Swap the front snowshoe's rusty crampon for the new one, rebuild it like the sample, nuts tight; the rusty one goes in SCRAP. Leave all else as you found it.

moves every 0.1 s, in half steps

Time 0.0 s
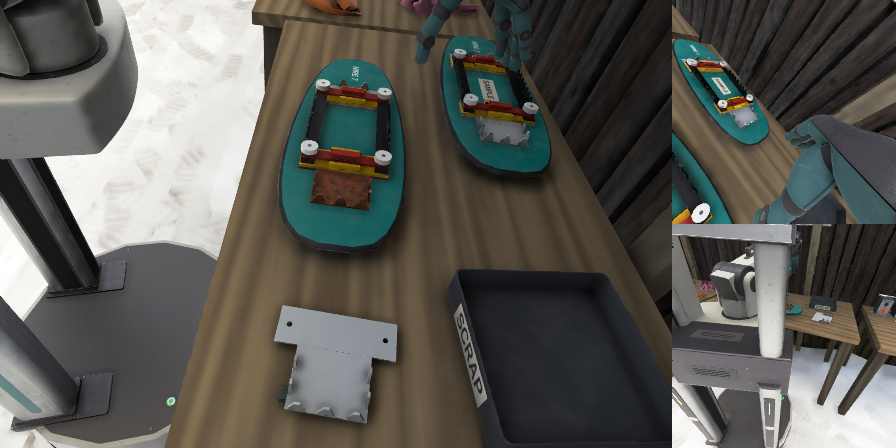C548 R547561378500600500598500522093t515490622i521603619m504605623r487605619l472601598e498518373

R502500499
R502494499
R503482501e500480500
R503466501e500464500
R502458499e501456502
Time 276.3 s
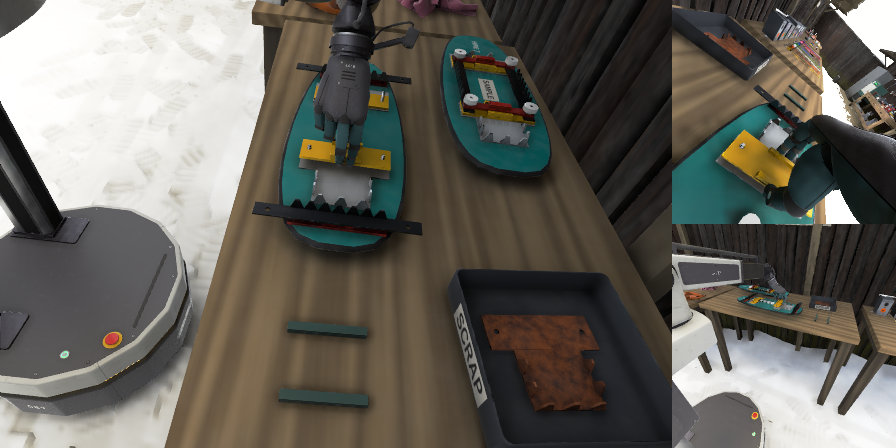C548 R515608383500600500491500400040t516516622i523570623m506572622r492529564l483531556e490553413

R502522500
R501518498
R500512498
hold
hold
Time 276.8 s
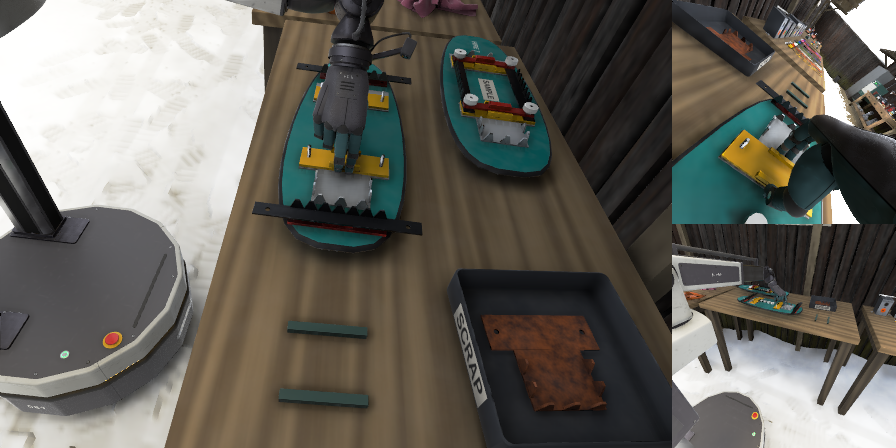C548 R515611383500600500491500400040t516516622i523570623m506572622r492529564l483531556e490557413

hold
Rt500506499i500496499m500499500r500500499
Rt501500500i501500500m500501500r500500499
Rt500499500i500501500r499500500
Rm500501500r499500500
Rt500499500i499501500m500501500r500500499
R502500500t500499500m500502500r500500499
Rt500495500i500505500m500505500r500500501l500500501
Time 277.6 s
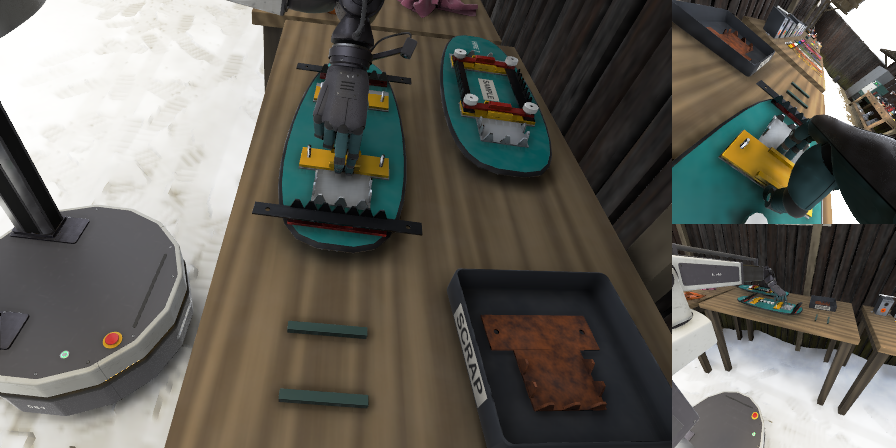C548 R515611383500600500491500400044t516514622i523572623m506574622r492528564l483531556e490556413

Ri500509500m500507501r500501505l500500505
Rt499498500i500509500m500506501r500501505l500501510
Rt499501500l500500507
Rt500503500m500502500r499502507l500500506
Rr499502507l500500505
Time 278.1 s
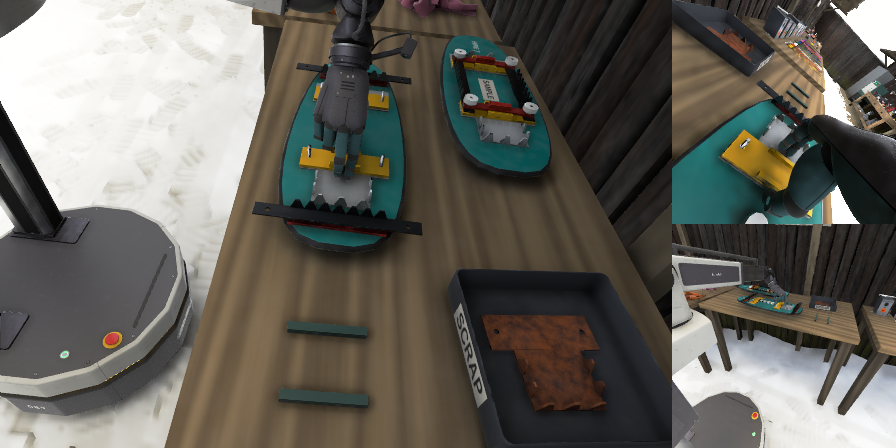C548 R515611383500600500491500400055t515511622i523582623m506581623r492530572l482531564e490556413

R500494498t500502500
R500484498
R502480500r500500501l500501502
R502478500l500501502
R500484498l500501502
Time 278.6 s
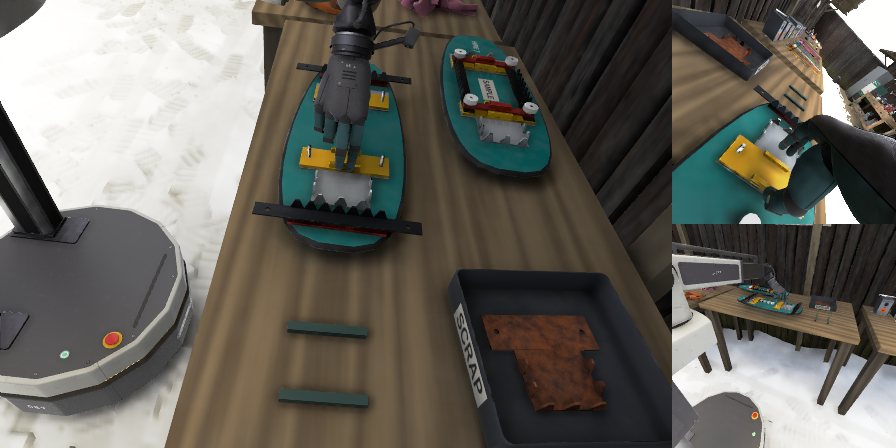C548 R515607383500600500491500400054t515513622i523582623m506582623r491531578l482531569e490553413

R500492498l500501502
hold
hold
hold
R501486498t500503500m500496500
R500474492t500507500i500496500m500495500
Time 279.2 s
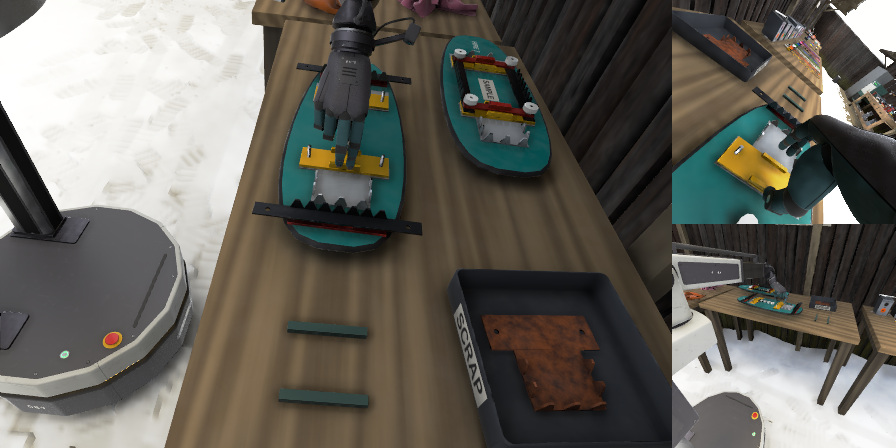C548 R515605383500600500491500400053t515514622i523582623m506581623r491531578l482532570e490551413

R497476460t500509500i500493500m500495500
R492482424500498500500t500507500i500492500m500495500
R491490399t500499500i500493500m500495500
R490496387500498500500t500497500
R491504391t500499500
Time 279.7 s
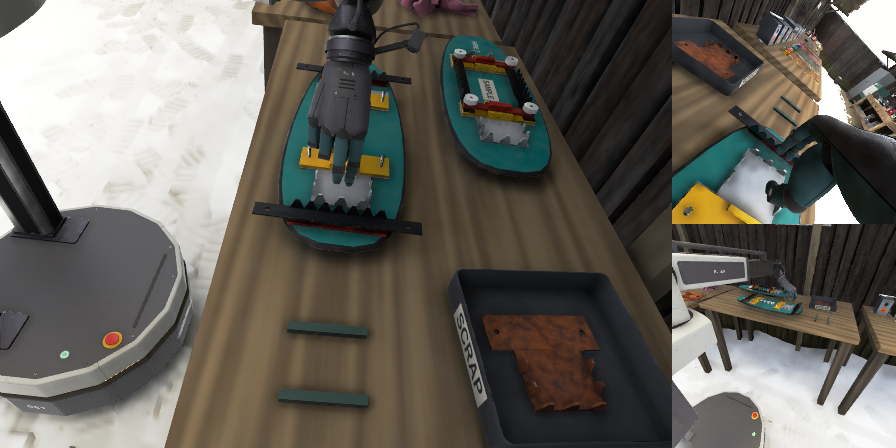C548 R513601362500600500492500400038t515519622i523572623m506573623r491531578l482532570e488547395

R491510408
R495520446t500506498i500497499m500497499r500500498l501500499
R500526482t500503500i501500500m501500500r500500499l500500501
R501518496t500502500i500501500m500501500
R500506500i500502500
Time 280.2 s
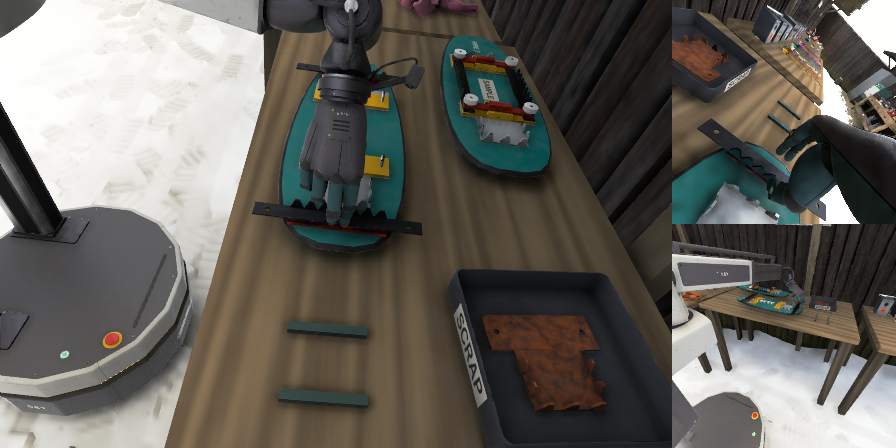C548 R512605350500600500492500400033t515523622i524571623m507571623r491531578l482532570e487551384

hold
hold
R502512500500498500500
R504524499
R502528500500498500500
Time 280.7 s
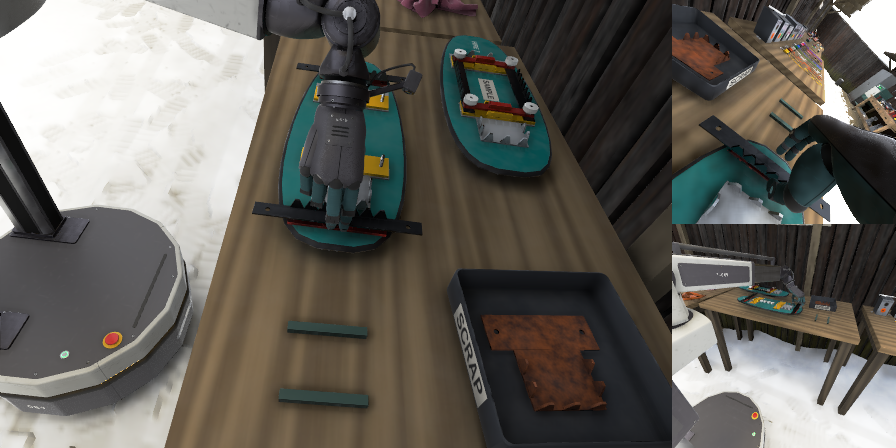C548 R512608350500600500493500400035t515523622i524572623m506573623r491531578l481532570e487554384

R502522500
R500512500
R500504500
hold
hold
Rt500504500i500497500m500497500
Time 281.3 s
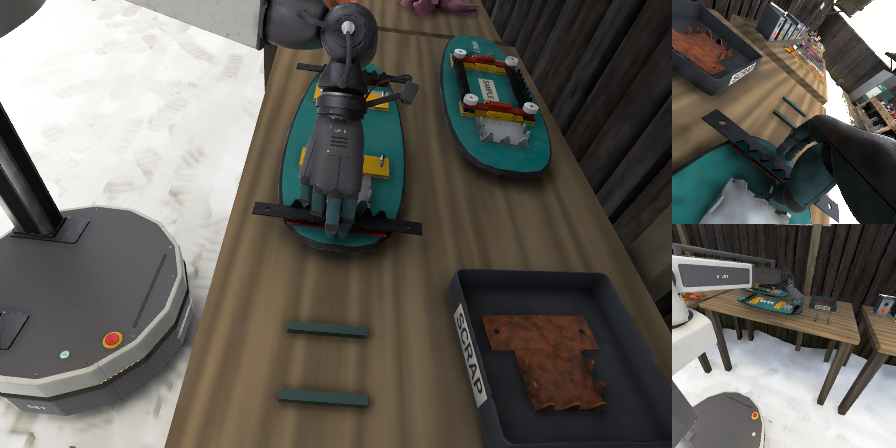C548 R512611350500600500494500400034t515523622i524572623m506572623r491531578l481532570e487556384

Rt500505500i500496500m500495500
Rt500505500i500496500
Rt500504500i500496500m500495500
Rt500504500i500496500m500495500
Rt500504500i500496500m500495500
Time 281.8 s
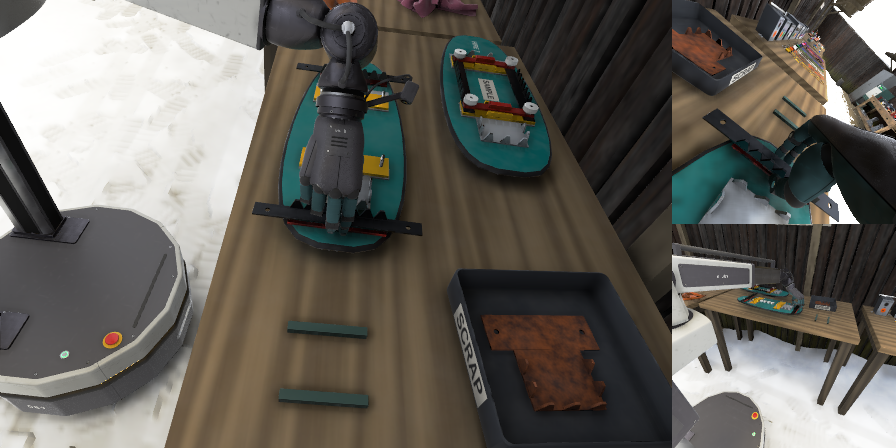C548 R512611350500600500494500400021t515529622i524566623m506565623r491531578l481532570e487556384

Rt500499500i500496500m500498500
Rt500502500i500499500
Rt501512496i499496499m500495498r500499498l501500499
Rt502522492i499492498m500490496r500499496l502499496
Rt503526489i498488497m499487495
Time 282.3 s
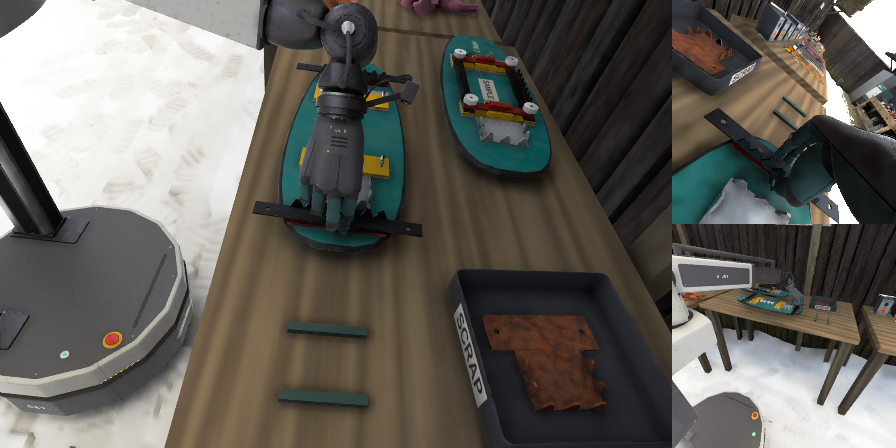C548 R512611350500600500494500400018t516531622i523564623m507564623r491531576l482531568e487556384

Rr500499496l502500496
R500498500t502524490i498486496m499486494r500499496l502500496
R500492500r500499496l502500496
R502486500r500499496l501499496
R502482500r500499496l501499496
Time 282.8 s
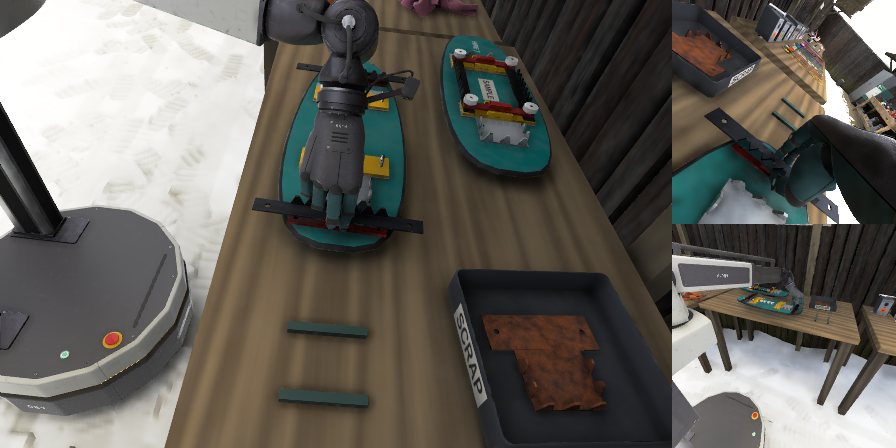C548 R512609350500600500494500400017t515531622i523564623m506563623r491529571l484530561e487555384

R500486500
R500492498r500499496l500500498
hold
R502500500r500500496l500501499
hold
hold
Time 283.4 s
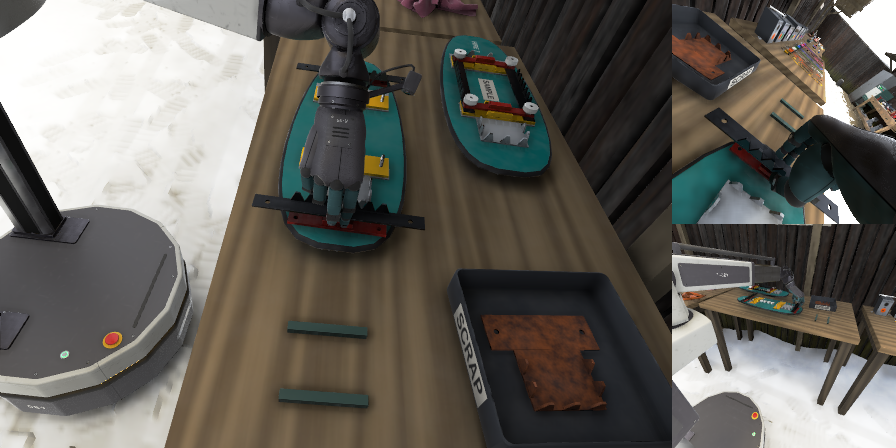C548 R512608350500600500494500400017t515531622i523564623m506563623r492528566l483531557e487553384

R500482500i499487497r500500497
R499464504500496500500
R495464538500472500500
R487472575500444502500
R483484601500424502500
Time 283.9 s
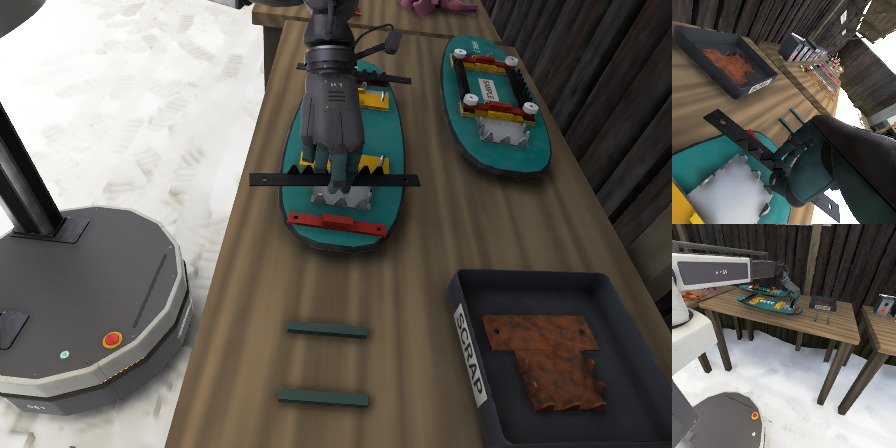C548 R510600361499600500523500403018t515531622i524564623m506564623r492528565l483531557e479547391

R481496613499414502500
R481500620499412502500
R481502622500410502500
R481502620500410502500
R482500617499410502500
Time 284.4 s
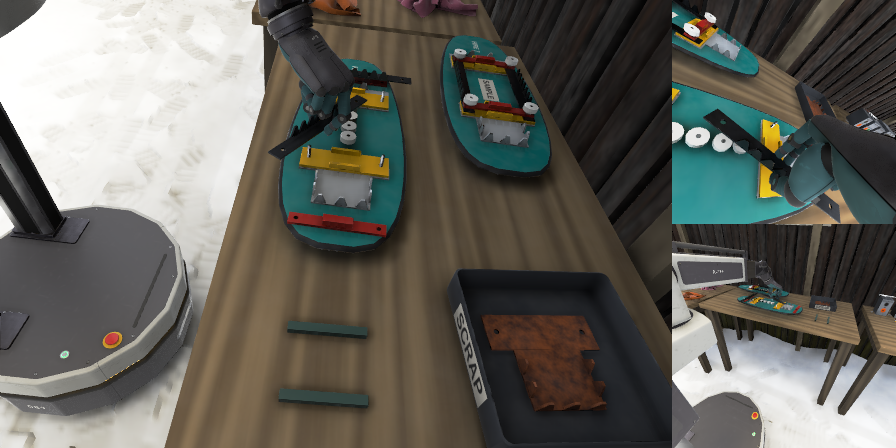C548 R504600394498600496588500453017t515531622i524564623m506564623r492528565l483531557e456546408

R484502608500418500500
R485508594500430500500
R491520558502456501500
R499530523502482501500
R503524505502494500500
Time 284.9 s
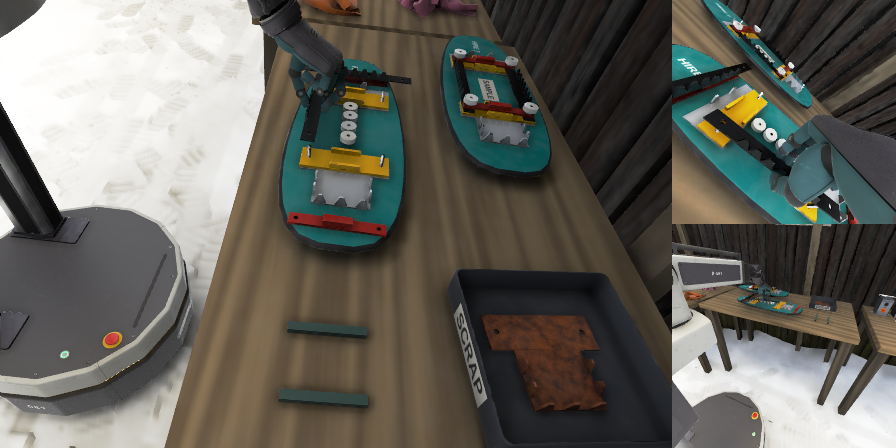C548 R502604411500600494600500495017t515531622i524564623m506564623r492528565l483531557e449549414

hold
hold
hold
R501502498504502501500
R501504498
R501506498502502501500
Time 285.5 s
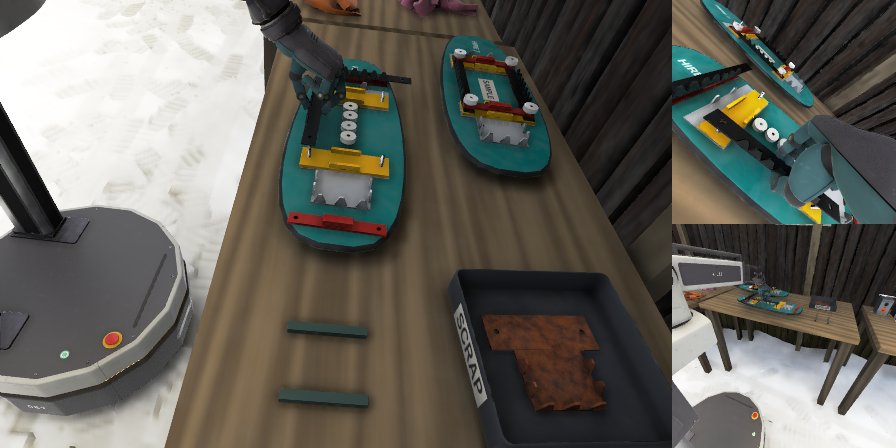C548 R502605411500600496600500494017t515531622i524564623m506564623r492528565l483531557e450550413

R501506498
R503504497
R504504499
R502502501
R499502502
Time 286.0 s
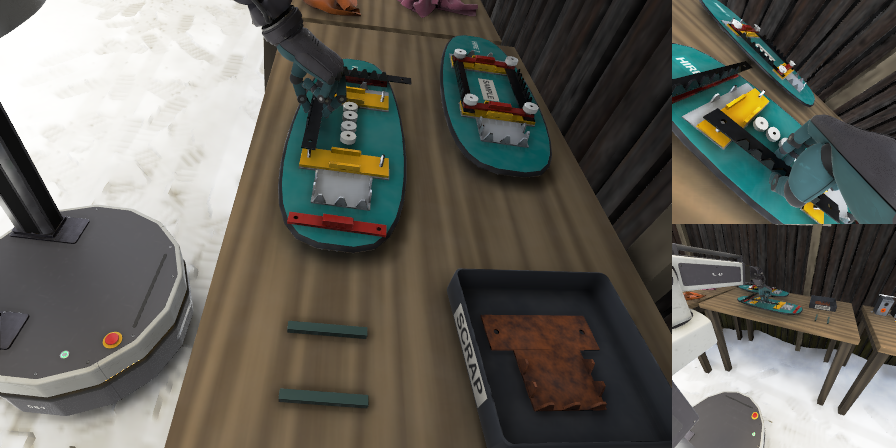C548 R502606411499600497600501493017t515531622i524564623m506564623r492528565l483531557e450551413

R498502500
R500502498502500500500
R501502498
R501504498504500499500
R501504498504500499500
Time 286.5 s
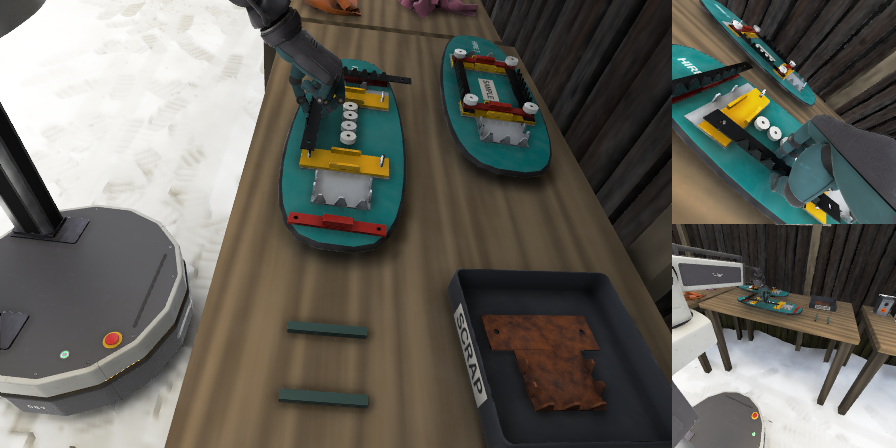C548 R502607411500600499600500493017t515531622i524564623m506564623r492528565l483531557e450552412

R501502498504500499500
R503502497
R503502497502498500500
R500500498502500500500
hold
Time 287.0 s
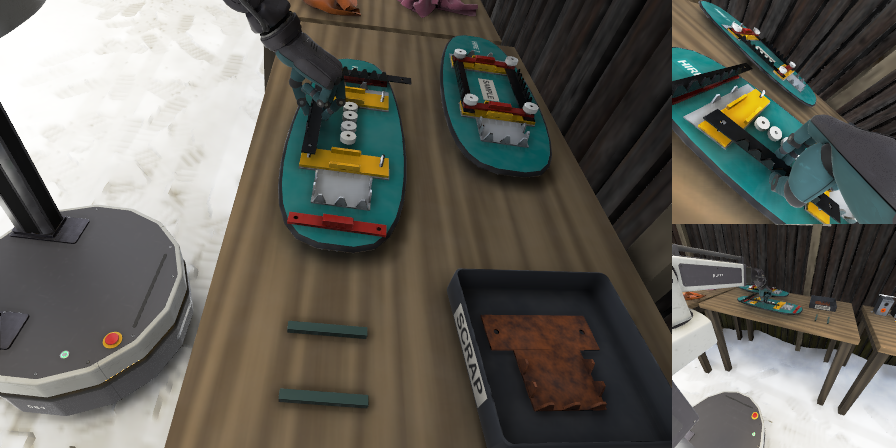C548 R502607411500600501600500494017t515531622i524564623m506564623r492528565l483531557e450553411

hold
R502502500
hold
hold
hold
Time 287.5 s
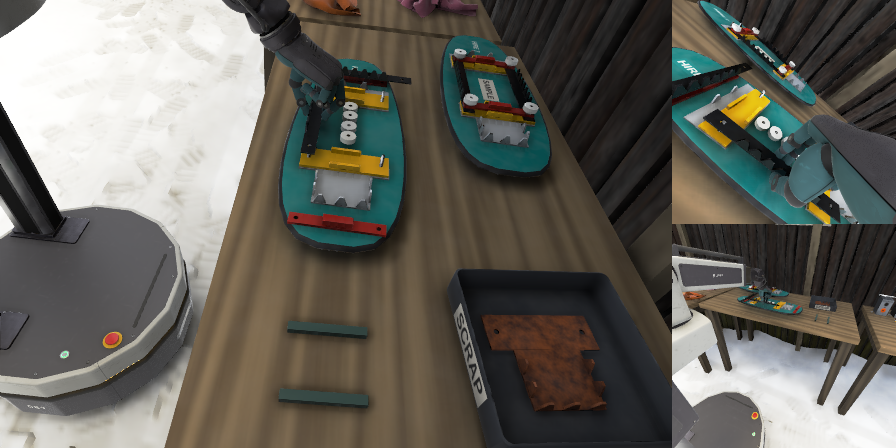C548 R502607411500600501600500493017t515531622i524564623m506564623r492528565l483531557e450553411

R501504498
R501510498
R500514498
R500516500
R502514500
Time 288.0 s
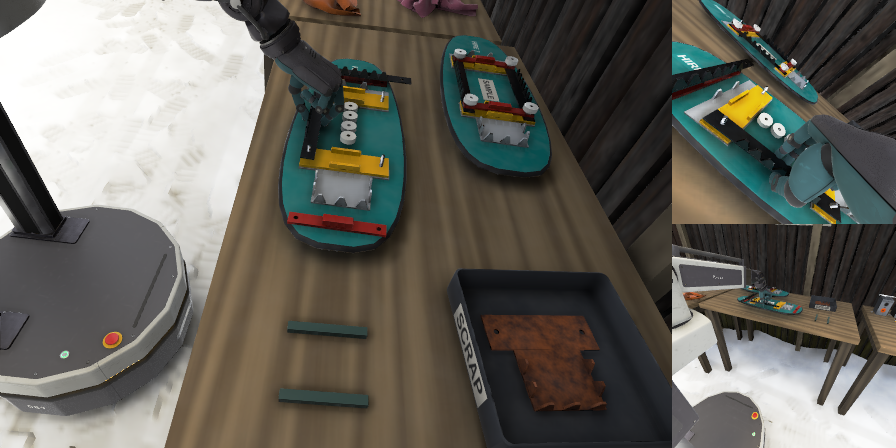C548 R502610411500600501600500493017t515531622i524564623m506564623r492528565l483531557e450555411

R502512500
hold
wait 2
Rt501512496i499493498m500493497r500500499l501500500
Rt499500500i500499500m500501500r500500501l501500500
Rt500499500i500501500r499500500l500500501
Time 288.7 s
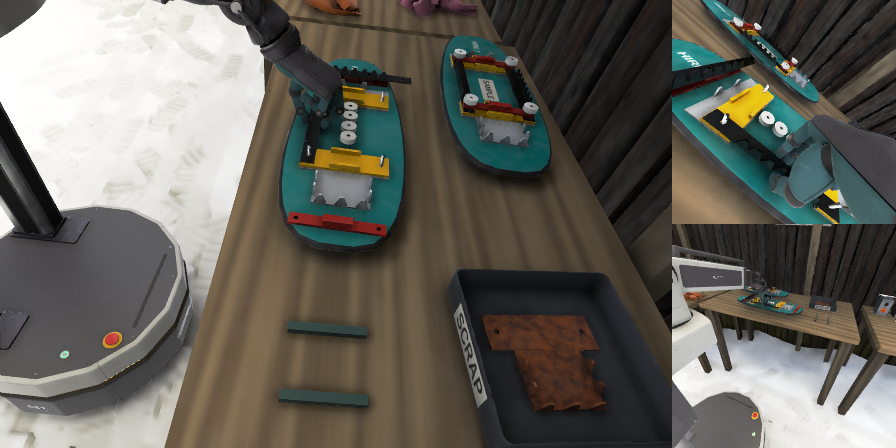C548 R502612411500600501600500493018t515531622i524564623m506564623r492528565l483531557e450556411

Ri500501500r500500499l500500501
Rt500500499i500501500m500501500r500500499
Ri500501500
Rt500496500i500505500m500505500r500500501
Rt500493500i500506500m500506500r500500503l500500502
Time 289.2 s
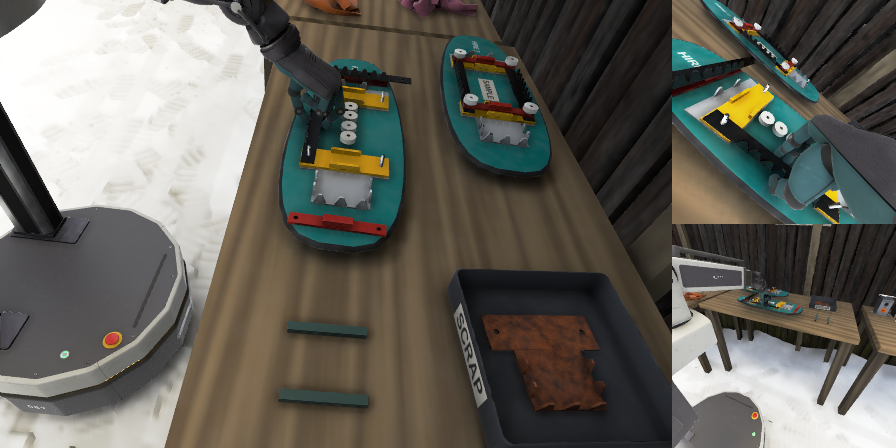C548 R502612411500600501600500493024t515528622i524567623m506567623r492528566l483531557e450556411

Rt500494501r499502506l500501509
Rt500497500r499502506l500500507
Rr500502505l500500506
Rr500501503l500501506
Rr500501503
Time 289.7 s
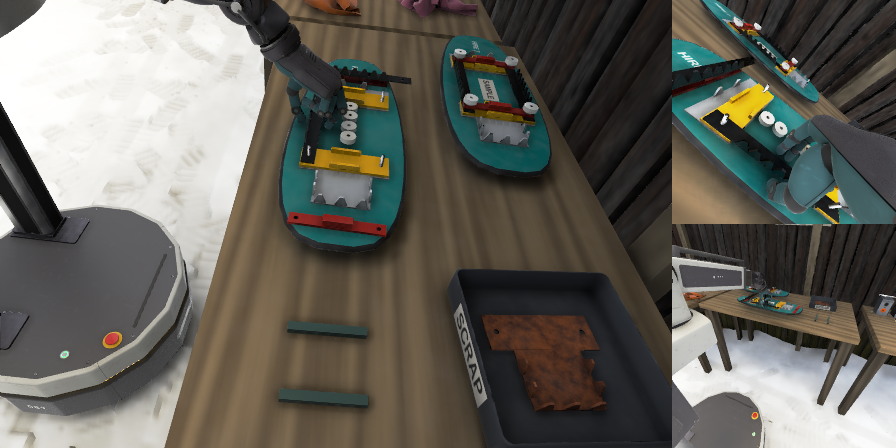C548 R502612411500600501600500493034t515523622i524572623m506572623r492530574l483531565e450556411

Rr500501503l499502504
R501492498r500500502l500501502
R501480498l500501502
R503462505500506500500
R508444517500518500500
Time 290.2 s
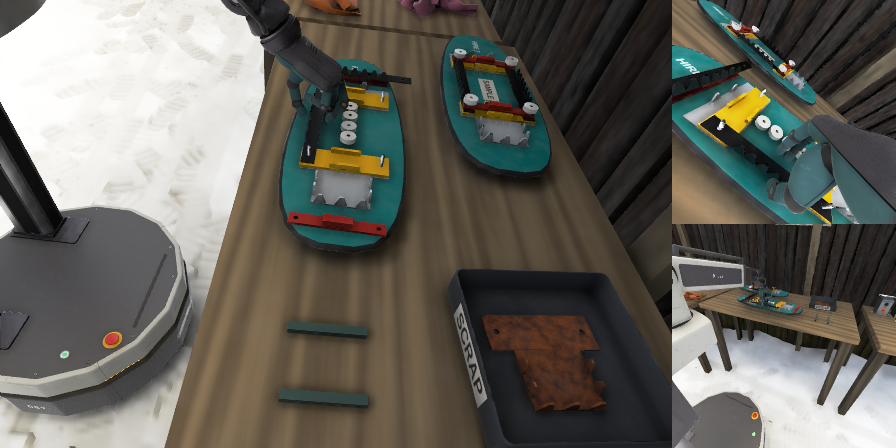C548 R502607411500600501600500492034t515523622i524572623m506572623r491531578l482532570e450552412

R516450535500538502500l500500501
R526478558500562502500
R531496571498576500500
R534500574498578500500
R536498576500578500500
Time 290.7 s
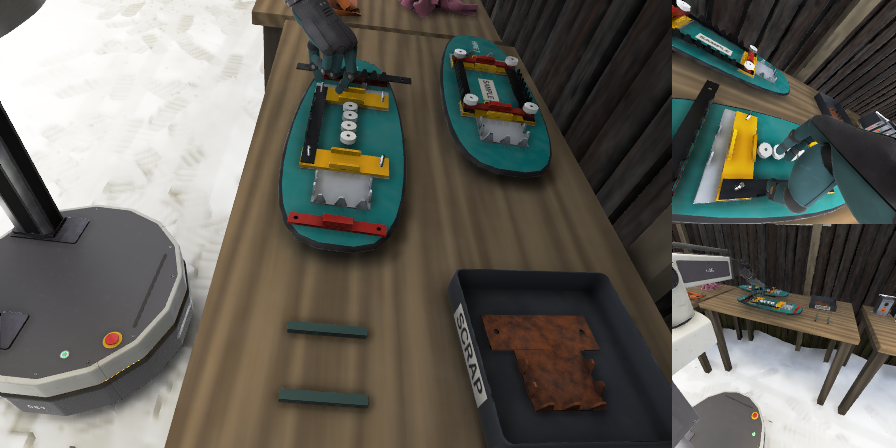C548 R508600427500600501579501439034t515523622i524572623m506572623r491531578l482532570e460547437

R536498576500580500500
R534500574500580500500
R534502574500578502500
R533504572500576502500
R532508564500570502500
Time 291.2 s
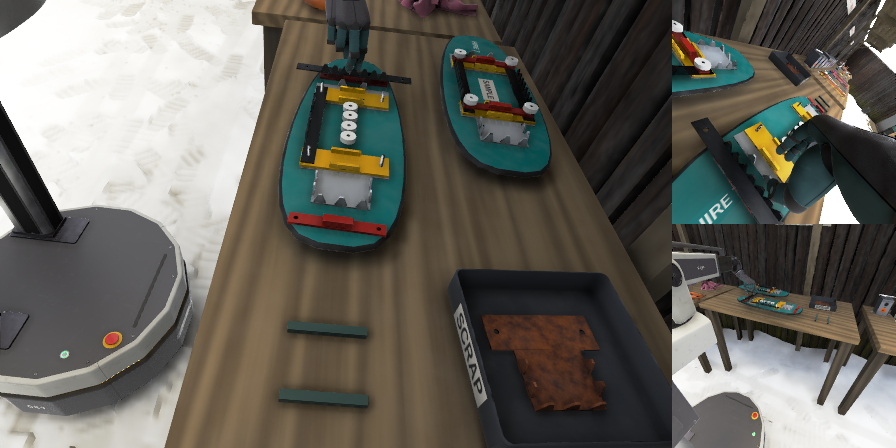C548 R518600448501600500516500401034t515523622i524572623m506572623r491531578l482532570e485547467

R523518546500550502500
R511528522502524501500
R503526503
hold
R501502498500500502500
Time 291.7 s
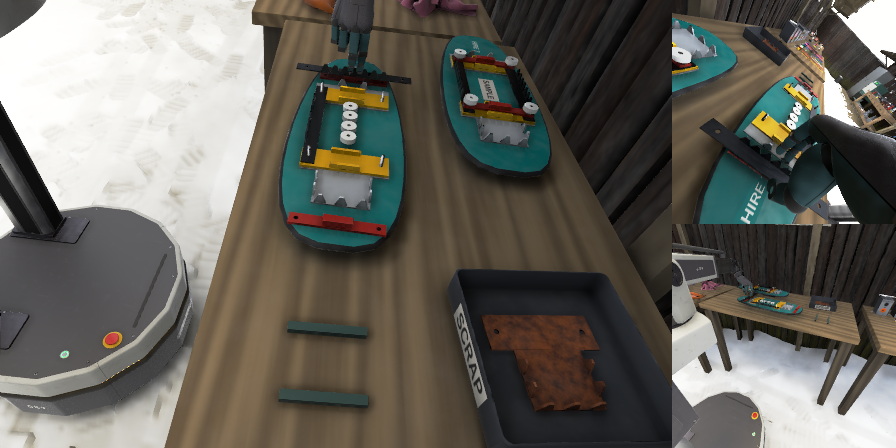C548 R520605454501600500493500400034t515523622i524572623m506572623r491531578l482532570e495551474

hold
hold
R500500498
hold
R500500498
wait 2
R499512496
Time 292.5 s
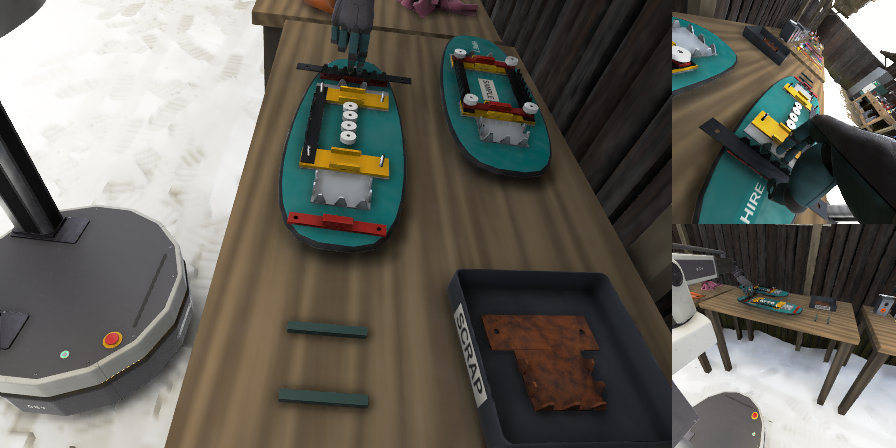C548 R520605454500600500493500400034t515523622i524572623m506572623r491531578l482532570e495551474

R499524496500498500500
R501528496
R501522498
R501512498
hold
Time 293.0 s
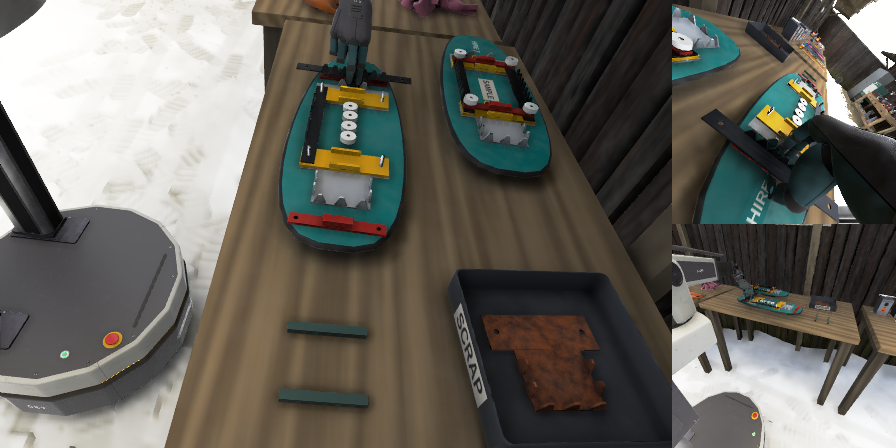C548 R520611454500600500493500400034t515523622i524572623m506572623r491531578l482532570e495556474

hold
hold
Rt500503501i500493500m500496500
Rt500504501i500492500m500494500
Rt500505500i500491499m500494500
Rt500506500i500492499m500494500
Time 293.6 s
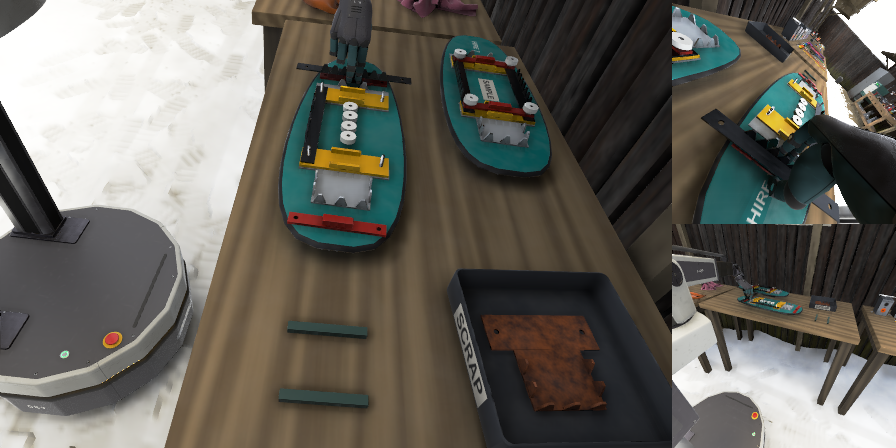C548 R520611454500600500493500400026t515526623i524565623m506567623r491531578l482532570e495556474

Rt500506500m500494500
Rt500500499i499501500m500494500
Rt501506498i499498500m500497499
Rt502517494i498493498m500494496r500499497l501500498
Rt503526491i498488497m500490495r500499496l502499496
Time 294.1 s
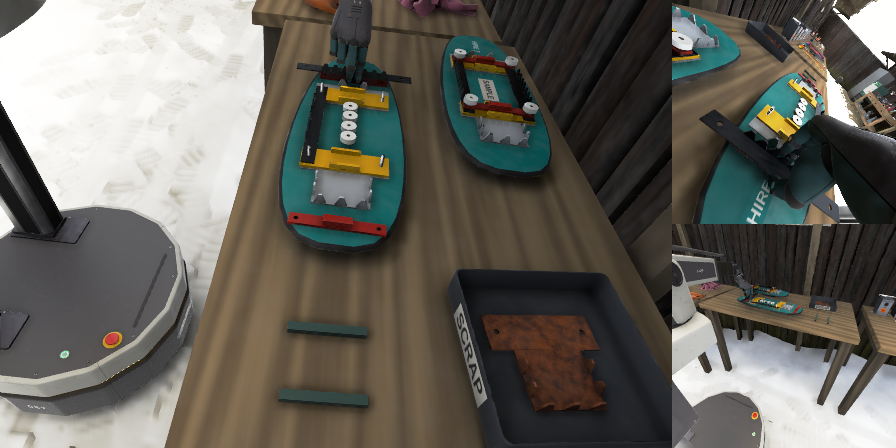C548 R520611454500600500493500400019t515528622i524562623m506562623r491531578l482532570e495557474

Rt503527489i498487496m499488494r500499496
R500496498i498486496r500499496l502499496
R500492498t502525490m499487494r500499496l501499496
R500486498r500499496l501499496
R501482498r500499496l501499496
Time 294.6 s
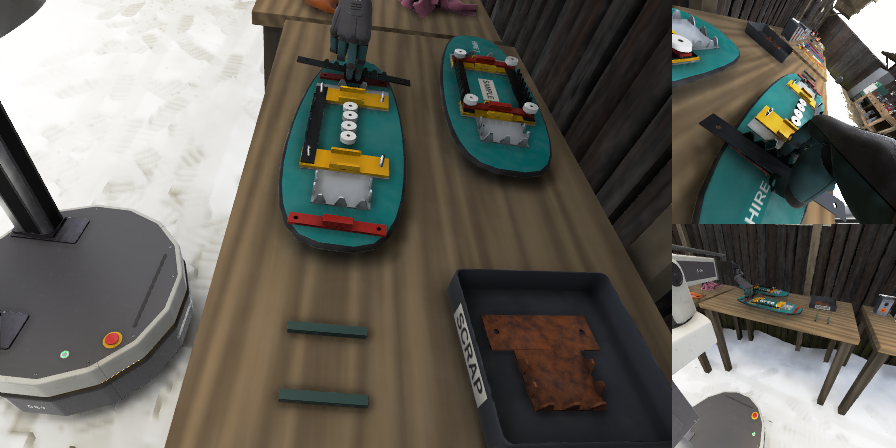C548 R520610454500600500493500400017t515530622i524562623m506562623r492529572l483530563e495555474

R501484498m499488495r500499496l501500496
Rt502511495i499494498m500495498r500499496
Rr500499496
Rt501505499i500496499m500498501r500500496l500500498
Rt500499502i500498500m500500502r500500496
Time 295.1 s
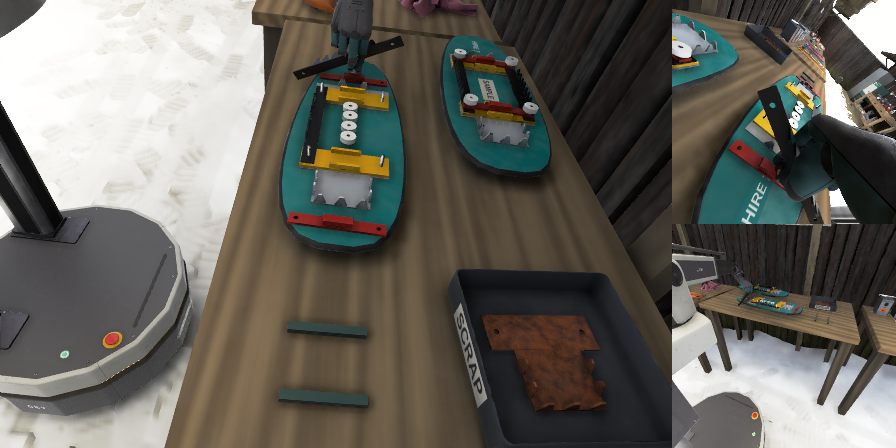C548 R520608454500600500493500400000t516546617i522554621m506552619r492528568l484530559e495553474

Rt500500501i500497499m500499501l500501499
R502500500505500503500t500503500i499496499m500498500r500500497
R507500503510500508500m500497500
R509498502515498511500r500501498
R511498504518498514500t501504499i500495499m500497499
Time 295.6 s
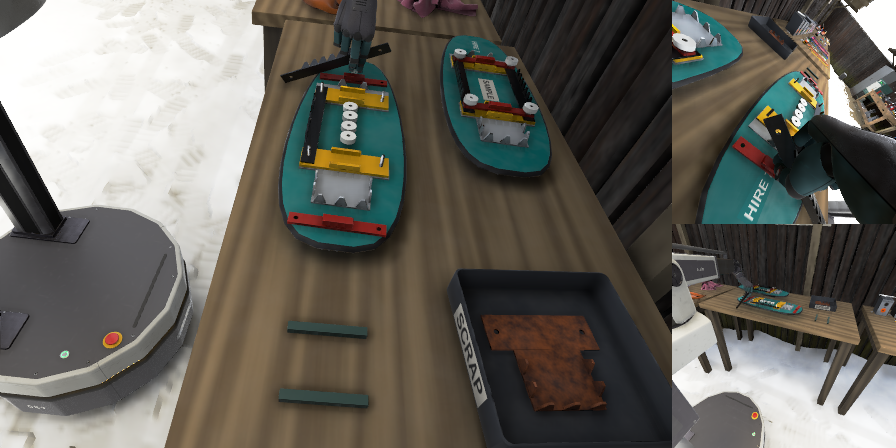C548 R521608455495600507494506400000t516544619i523553621m506552622r492528564l483531556e498552471

R511498504518498516500t501505498
R511498504518498514500m500497498
R509498502512500509500i499495498
Rt500506498m499496499
hold
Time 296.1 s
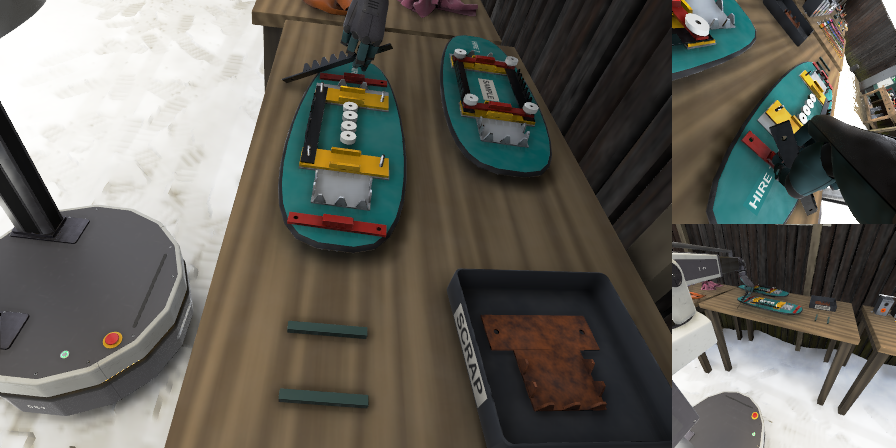C548 R523607456484597518493518402000t516545619i524553621m506551621r492529564l483531556e505550468

hold
R501504498
R503508495
R503508495
R503508497
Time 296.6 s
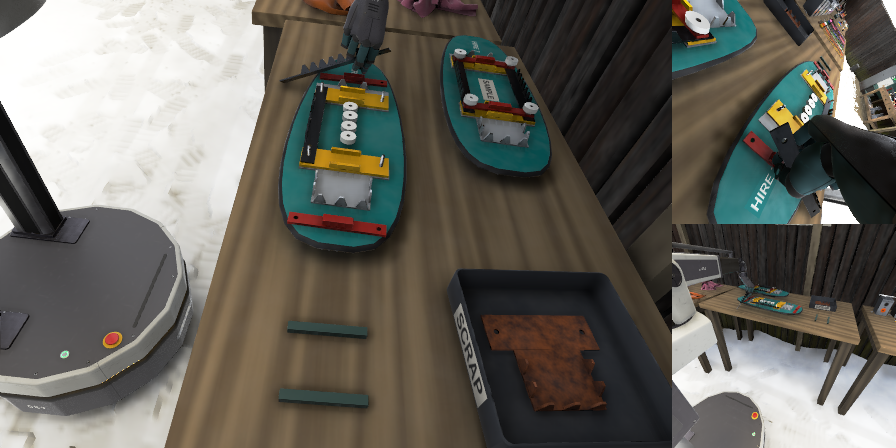C548 R523609456485597518493518402000t516545620i524553620m505551622r492529564l483531556e505551467

hold
hold
Rt501507497m500496498
Ri498495498
R501502498
Rt500501499i499500500m500502499r499500502l501500503
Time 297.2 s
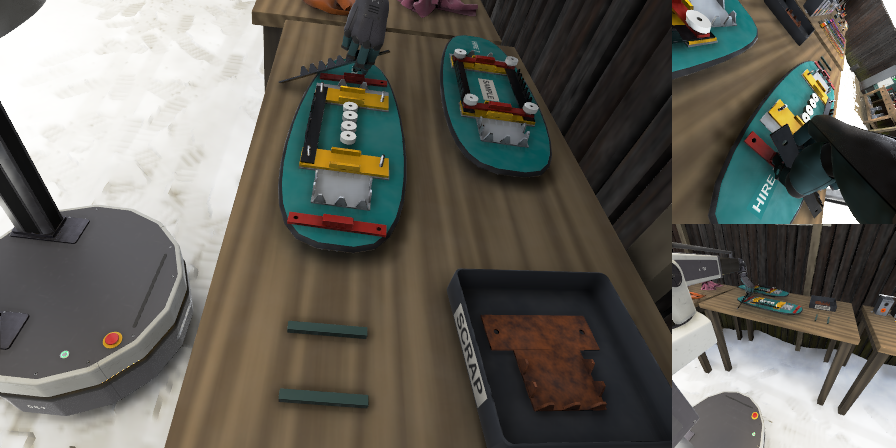C548 R524609456485597518493518402000t516545620i524552620m506551622r492529564l483531556e506552467

R499502496498498499500t500489502i501510502m501512501r499501507l501499507
R499502494495500495500t499481502i501517502m501519501r499500509l499501509
R499502494492502494500t500482502i501519502r499502510l499502511
R499502494490502492500i501519503m500512501l499502508
R499504494488502491500i500517502r500501503l500500504
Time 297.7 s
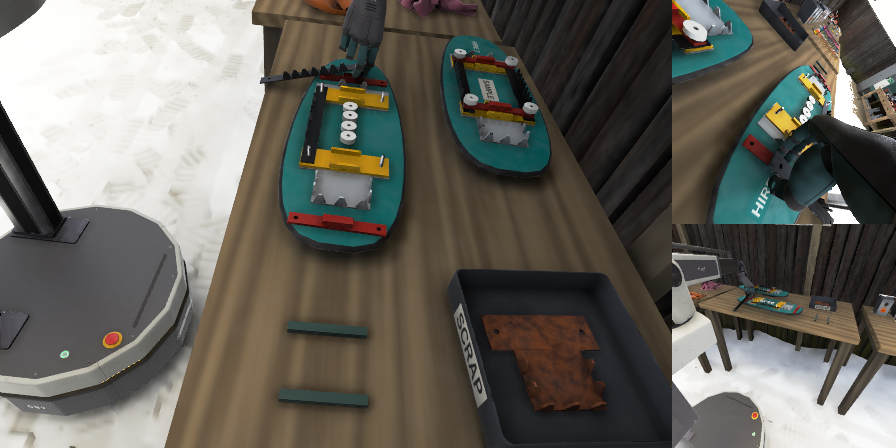C548 R523609455490599513493512401028t515526622i524568622m507570623r491531577l482532568e503552469

R498502492488502491500i500507501m500502500r500501501l500500502
R496500493488502491500i500498500m500499500l500500502
R497500495487500489500i500495500
R499500496489500490500i500496500
R499498496495500495500
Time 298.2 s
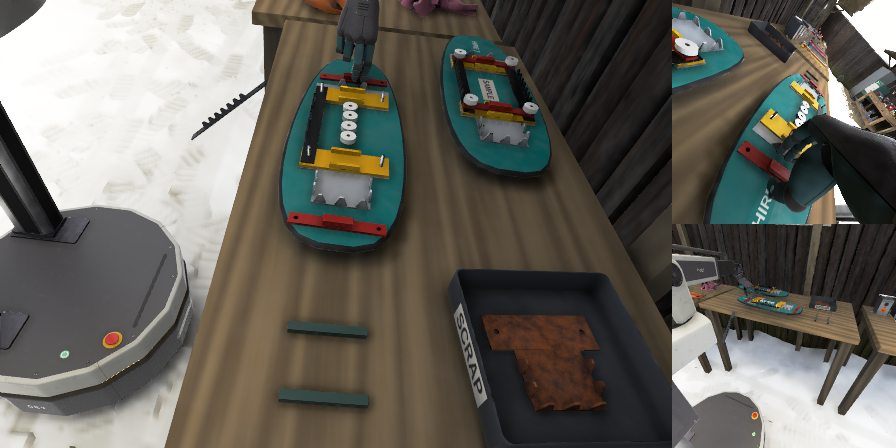C548 R523610454499600501493501400032t515524622i524571623m506571623r491532579l482532570e498555473

R499498496498500499500
hold
hold
hold
hold
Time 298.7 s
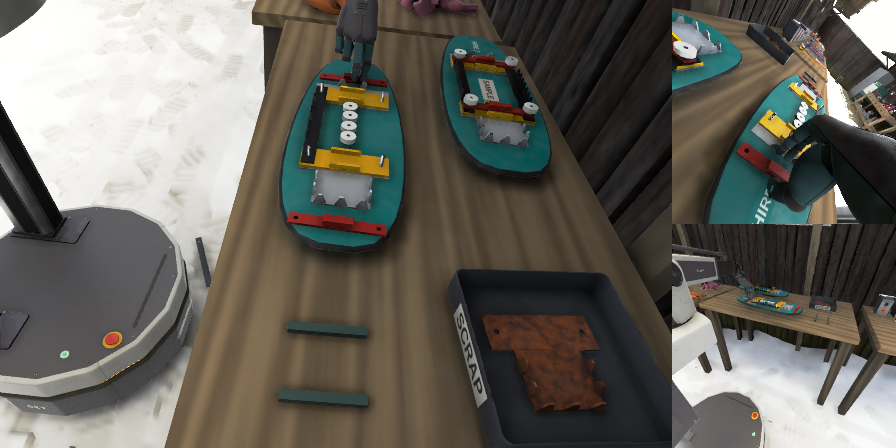C548 R523609453500600500493500400032t515524622i524571623m506571623r491532579l482532570e498555473

hold
hold
hold
E506503
E526513
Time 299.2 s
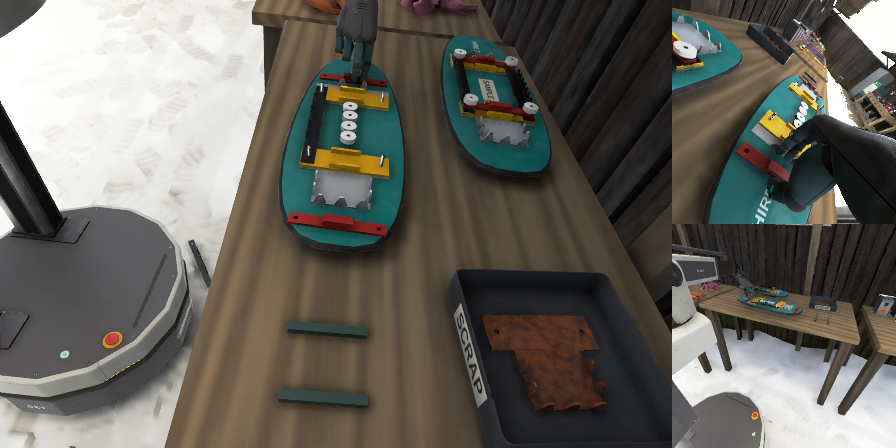C548 R523609453500600500493500400032t515524622i524571623m506571623r491532579l482532570e498555473

E557530
E590548
R502500498 E613560
E620564
E610559
